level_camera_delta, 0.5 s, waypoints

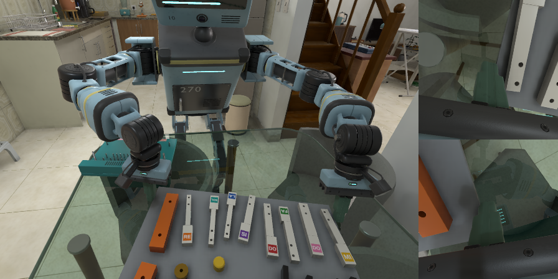R -152 467 416, -4 100 1, -99 -4 13, 0. L 345 464 355, 0 96 -27, -99 3 10, 0. Base. Camera 479, 1 55 83, 100 -2 0

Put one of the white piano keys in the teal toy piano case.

R527504504500499496500 L504501504501502503501 B500500500
